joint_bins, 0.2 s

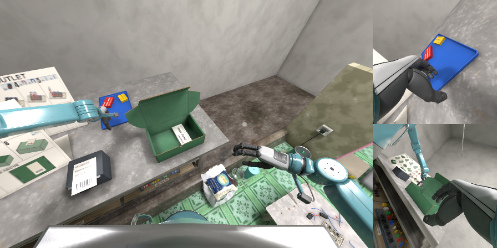R joints -21 43 10 122 117 -52 -78, 332 -204 952, 29 61 -74, 32 67 67, 50, tips 15 14 124, 21 79 126, 4 80 125. L joints 89 58 -111 93 38 -56 86, 555 410 891, 2 9 -100, -90 -44 -6, 55, tips 15 -11 125, 21 -81 125, 4 -81 126. Torso joints 340. Base. Head 0 50. Camera 133 0 1391, 64 0 -77, 0 -100 0

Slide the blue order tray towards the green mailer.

128 128 128 128 128 128 128 134 128 128 128 128 128 128 128 128 128 121 126 128 124 122 132 133 123 128 127 128 128 130 128 128 130 128 128 128 128 128 128 128
